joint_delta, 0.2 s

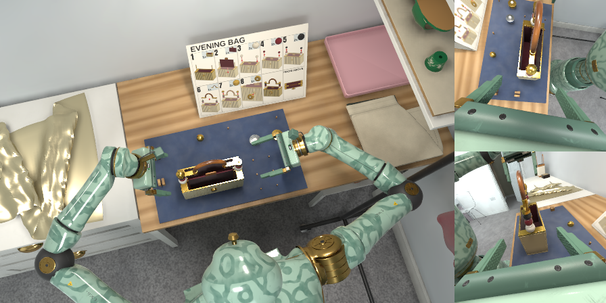R joints 46 79 -46 113 -48 58 -97, 450 -228 166, 17 93 -32, 98 -18 0, 104. L joints 110 35 -85 94 -91 95 -76, 506 71 237, -12 -46 -88, -96 28 -2, 110. Torso joints 247. Base. Camera 148 23 1386, 29 -13 -95, -40 -92 0

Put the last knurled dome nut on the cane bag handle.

R500500500500499500500500 L421546542514548434483500 B500500500
